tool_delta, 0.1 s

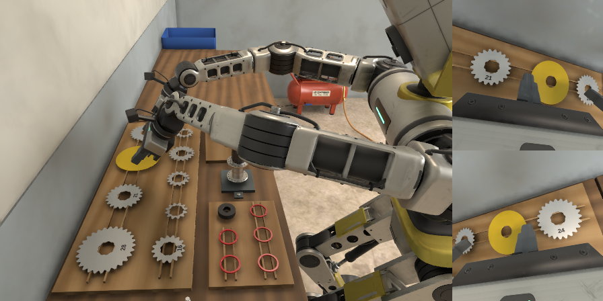R -236 476 814, -62 77 -14, -4 14 99, 0. L -229 476 650, -63 77 8, -4 -14 99, 0. Base. Camera 554, 1 57 82, 100 -1 0

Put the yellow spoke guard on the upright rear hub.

R497499510500500500500 L496501510500500500500 B500500500
